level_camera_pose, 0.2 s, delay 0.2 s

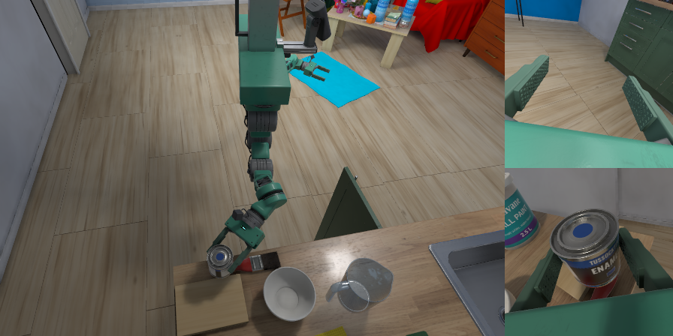R -65 834 355, -62 30 -73, -76 0 65, 73. L 529 1108 1779, 90 13 -42, -43 0 -90, 104. Base. Camera 1333, 3 76 65, 100 -3 0
R484708339438530427424500565073 L632777695590513458457500410104 B500500500

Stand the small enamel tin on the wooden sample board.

R479711318438530428424500565057
